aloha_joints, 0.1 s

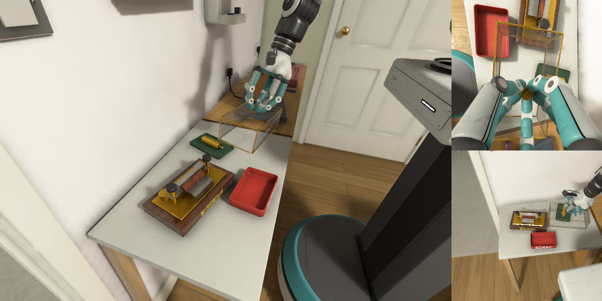R joints 6 17 133 54 24 6, 508 38 195, 29 31 -91, 50 -86 -13, 16, tips 0 -15 147, 15 -4 147, 9 13 146, -10 14 147, -16 -5 147. Torso joints 720. Camera 447 606 443, 20 -78 -59, -96 -27 2
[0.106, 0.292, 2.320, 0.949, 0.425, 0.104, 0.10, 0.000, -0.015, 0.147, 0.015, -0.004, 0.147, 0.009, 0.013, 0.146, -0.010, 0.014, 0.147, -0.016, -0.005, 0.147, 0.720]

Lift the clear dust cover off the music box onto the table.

[0.233, 0.288, 2.371, 0.968, 0.452, -0.061, 0.01, 0.000, -0.004, 0.141, 0.001, -0.002, 0.139, 0.003, 0.002, 0.139, -0.001, 0.002, 0.138, -0.001, -0.002, 0.139, 0.720]
